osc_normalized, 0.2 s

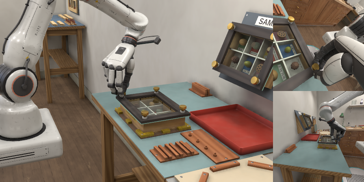R 470 85 90, -1 0 -100, -82 -57 1, 10, tips 17 51 175, 35 87 178, 8 79 175, -14 60 80, -31 59 72. Base. Camera 13 -1145 555, 37 87 -33, 92 -39 1

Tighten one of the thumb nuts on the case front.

[0.000, 0.000, 0.000, 0.000, 0.000, 0.000, 1.00, -0.027, -0.056, 0.026, 0.003, 0.036, 0.009, 0.003, 0.022, 0.014, 0.000, 0.000, 0.000, 0.000, 0.000, 0.000, 0.000, 0.000, 0.000]
